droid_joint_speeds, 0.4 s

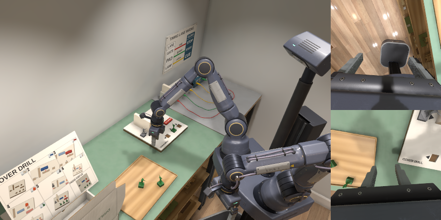R joints 36 28 7 103 -31 44 36, 398 -420 129, -1 0 -100, -69 -73 1, 44. L joints -15 13 0 102 -20 71 23, 408 179 321, 0 0 -100, 0 -100 0, 110. Torso joints 579. Base. Camera 941 639 1236, -39 -70 -60, -90 42 10

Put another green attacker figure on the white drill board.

[-0.48, 0.37, 0.03, -0.28, -0.10, 0.12, 0.28, 0.60, 0.00, 0.00, 0.00, 0.00, 0.00, 0.00, 0.00, 0.00, 0.000, 0.000, 0.000, 0.000]
